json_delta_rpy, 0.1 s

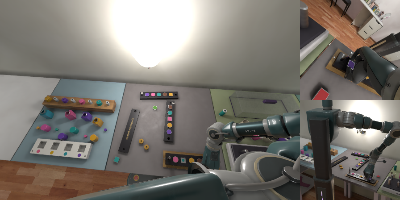R 127 -327 16, -1 0 -100, -97 26 1, 12, tips 17 28 106, 17 66 108, 6 45 63, -10 43 56, -22 41 51. Base. Camera 119 -17 753, 52 -9 -85, -17 -99 0

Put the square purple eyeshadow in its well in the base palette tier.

{"arm": {"grip": 0.15, "index": {"index_x": -0.2, "index_y": 1.4, "index_z": -0.5}}}
